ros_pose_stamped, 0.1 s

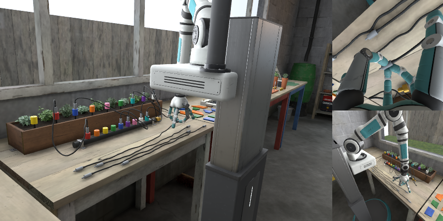R 360 -264 44, 0 0 -100, 100 7 0, 9, tips 0 -13 132, 107 -35 134, 7 11 132, -7 10 133, -107 -35 133. Base. Camera -383 826 455, 59 -77 -25, -78 -62 5
pose: {position: {x: 0.3603, y: -0.2641, z: 0.0439}, orientation: {x: 0.684, y: 0.730, z: -0.001, w: 0.000}}
gripper: {position: 0.0093}
thumb: {thumb_x: 0.0000, thumb_y: -0.0125, thumb_z: 0.1325}
index: {index_x: 0.1074, index_y: -0.0347, index_z: 0.1337}
middle: {middle_x: 0.0070, middle_y: 0.0107, middle_z: 0.1324}
ring: {ring_x: -0.0069, ring_y: 0.0105, ring_z: 0.1328}
little: {little_x: -0.1074, little_y: -0.0349, little_z: 0.1334}
base: {forward: 0.0000, left: 0.0000, turn_left: 0.000}

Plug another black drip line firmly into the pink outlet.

pose: {position: {x: 0.3648, y: -0.2530, z: 0.0921}, orientation: {x: 0.687, y: 0.727, z: -0.001, w: -0.001}}
gripper: {position: 0.0000}
thumb: {thumb_x: 0.0000, thumb_y: -0.0030, thumb_z: 0.1254}
index: {index_x: 0.1014, index_y: -0.0327, index_z: 0.1387}
middle: {middle_x: 0.0021, middle_y: 0.0033, middle_z: 0.1261}
ring: {ring_x: -0.0018, ring_y: 0.0023, ring_z: 0.1257}
little: {little_x: -0.1014, little_y: -0.0329, little_z: 0.1384}
base: {forward: -0.0001, left: 0.0000, turn_left: 0.000}
